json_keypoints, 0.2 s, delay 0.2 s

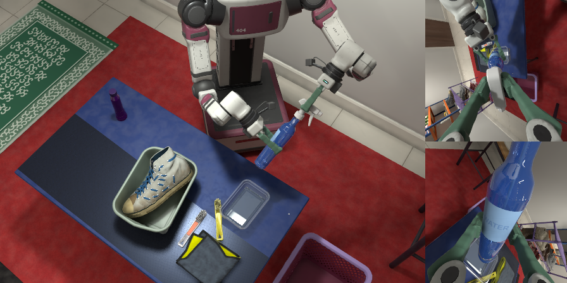R 537 -1 240, 58 61 -53, 78 -23 59, 41. L 472 102 361, 36 -61 -71, -60 43 -68, 20. Camera 1237 -305 1570, -49 6 -87, 16 99 -2
{"right": {"points": [466.6, -74.8, 303.4, 513.1, 6.0, 222.0, 560.1, -8.1, 257.4]}, "left": {"points": [429.0, 175.1, 445.8, 460.5, 110.5, 347.7, 484.2, 93.4, 374.5]}}

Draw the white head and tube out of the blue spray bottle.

{"right": {"points": [473.0, -85.9, 290.3, 522.7, -6.1, 211.2, 563.5, -18.3, 242.0]}, "left": {"points": [411.0, 206.2, 481.3, 448.2, 137.5, 389.7, 460.5, 128.6, 403.6]}}
